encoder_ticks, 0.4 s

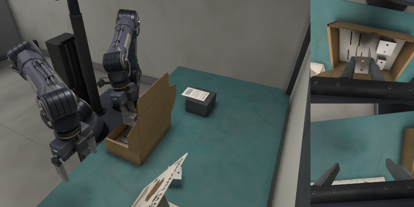R joints 4 -1 -18 86 -19 88 -23, 341 -440 157, 0 0 -100, 0 100 0, 110. L joints -65 35 -4 81 -17 74 71, 328 -159 132, 21 -5 -98, -9 99 -7, 31. Torso joints 425. Base. Camera 800 -728 724, -42 69 -59, 86 50 -4
2093,2034,1839,3022,1833,3047,1787,110,1309,2450,2004,2966,1853,2890,2856,31,425,0,0,2048

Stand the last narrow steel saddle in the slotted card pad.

2092,2034,1839,3022,1833,3048,1788,110,1300,2535,2017,2870,1842,2934,2815,1,425,0,0,2048
